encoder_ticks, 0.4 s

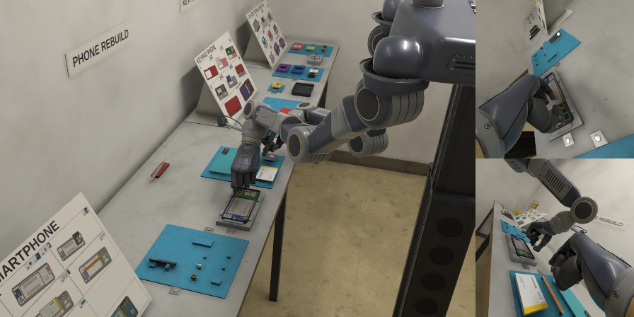R joints 25 7 19 73 78 -104 -103, 411 -212 92, 34 64 -69, 33 61 72, 0, tips 21 44 80, 18 48 124, 6 43 74, -10 41 66, -22 39 60. L joints -45 51 -9 28 -19 -109 137, 448 -54 44, 0 4 -100, -1 -100 -4, 4, tips 18 -33 107, 18 -60 108, 7 -43 74, -10 -40 66, -21 -39 60. Torso joints 689. Base. Camera 120 1131 849, 24 -84 -49, -96 -28 2
2333,2130,2267,2875,2932,866,880,0,21,44,80,18,48,124,6,43,74,-10,41,66,-22,39,60,1533,2631,1943,2366,1835,812,3607,4,18,-33,107,18,-60,108,7,-43,74,-10,-40,66,-21,-39,60,689,0,0,2048

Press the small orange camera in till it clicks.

2332,2129,2267,2877,2932,866,881,0,21,44,81,17,48,125,6,43,74,-10,40,67,-22,39,59,1613,2494,1914,2625,1808,770,3482,8,18,-30,106,18,-63,108,7,-44,74,-10,-40,66,-21,-39,59,689,0,0,2048
